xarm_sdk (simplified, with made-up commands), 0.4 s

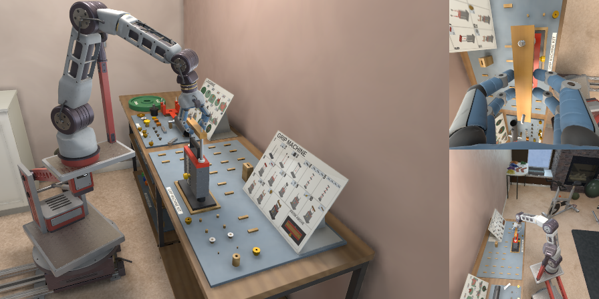R 751 271 325, 5 15 -99, -37 -92 -16, 29, tips 18 -21 146, 18 23 146, -18 23 146, -18 -22 145. Base. Camera 1613 -484 798, -61 65 -44, 72 70 4
arm.set_servo_cartesian([751.2, 270.7, 324.5, -170.8, 0.6, -21.7])
arm.set_gripper_position(194)
arm.move_thumb(18.4, -21.4, 146.0)
arm.move_index(18.4, 23.3, 146.2)
arm.move_middle(-18.4, 22.7, 146.4)
arm.move_ring(-18.4, -21.7, 145.5)
base.move(0.0, 0.0, 0.0)

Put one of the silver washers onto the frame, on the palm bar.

arm.set_servo_cartesian([751.3, 270.8, 324.5, -170.7, 0.6, -21.7])
arm.set_gripper_position(261)
arm.move_thumb(18.4, -27.5, 145.8)
arm.move_index(18.4, 27.2, 146.2)
arm.move_middle(-18.4, 27.7, 146.4)
arm.move_ring(-18.4, -26.6, 146.6)
base.move(-0.1, 0.0, 0.0)
